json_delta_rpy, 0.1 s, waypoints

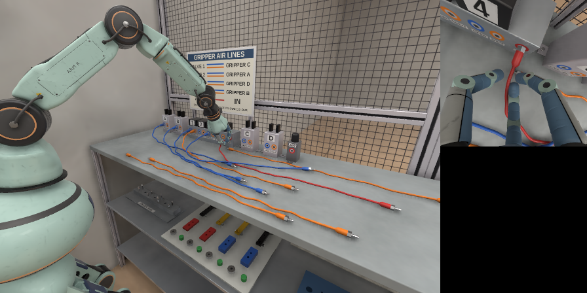R 628 -185 53, 50 3 -87, -7 -99 -8, 15, tips 0 -27 147, 9 5 146, -8 5 147. Base. Camera -127 -748 366, 74 58 -34, 61 -79 -2

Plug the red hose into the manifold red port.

{"arm": {"position": {"x": -3.5, "y": 0.9, "z": 12.0}, "grip": 0.11, "thumb": {"thumb_x": 0.0, "thumb_y": -0.1, "thumb_z": 0.0}, "index": {"index_x": 0.7, "index_y": 0.6, "index_z": 0.5}, "middle": {"middle_x": -0.5, "middle_y": 0.1, "middle_z": -0.2}}, "base": {"forward": 0.4, "left": 0.4, "turn_left": 0.0}}
